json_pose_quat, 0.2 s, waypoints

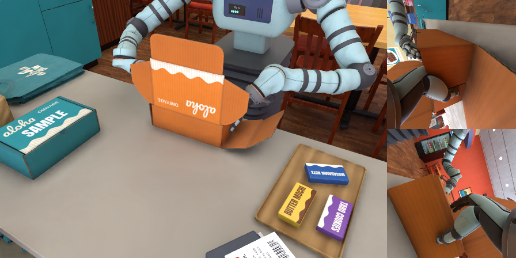R 508 -99 879, 32 57 -76, -26 82 51, 66, tips 9 0 104, 18 79 106, 4 77 106. L 505 122 831, 69 10 -71, -7 100 7, 0, tips 13 -33 104, 18 -42 105, 3 -43 105. Base. Camera 1192 372 1373, -70 -38 -60, -48 87 1
{"right": {"position": [0.508, -0.099, 0.879], "rotation": [0.194, -0.080, 0.934, 0.289], "gripper": 0.066, "thumb": [0.009, 0.000, 0.104], "index": [0.018, 0.079, 0.106], "middle": [0.004, 0.077, 0.106]}, "left": {"position": [0.505, 0.122, 0.831], "rotation": [0.376, -0.019, 0.925, 0.045], "gripper": 0.000, "thumb": [0.013, -0.033, 0.104], "index": [0.018, -0.042, 0.105], "middle": [0.003, -0.043, 0.105]}, "base": [0.000, 0.000, 0.000]}

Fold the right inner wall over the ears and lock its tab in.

{"right": {"position": [0.509, -0.099, 0.867], "rotation": [0.153, -0.057, 0.958, 0.237], "gripper": 0.048, "thumb": [0.013, 0.008, 0.105], "index": [0.017, 0.076, 0.106], "middle": [0.004, 0.076, 0.106]}, "left": {"position": [0.505, 0.124, 0.825], "rotation": [0.376, -0.019, 0.925, 0.046], "thumb": [0.022, -0.067, 0.083], "index": [0.015, -0.017, 0.090], "middle": [0.004, -0.035, 0.100]}}
